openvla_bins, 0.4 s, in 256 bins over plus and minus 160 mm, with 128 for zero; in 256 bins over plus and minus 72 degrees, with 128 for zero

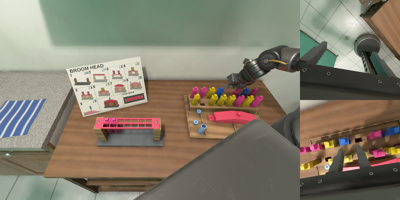R 457 -77 808, 1 27 96, 100 2 -2, 31. L -594 207 257, 0 64 77, 87 -38 32, 110. Base. Head -30 50. Camera 758, 0 -64 -77

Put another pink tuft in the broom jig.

183 120 146 129 129 128 72 128 128 128 128 128 128 255 128 128 128 128 128
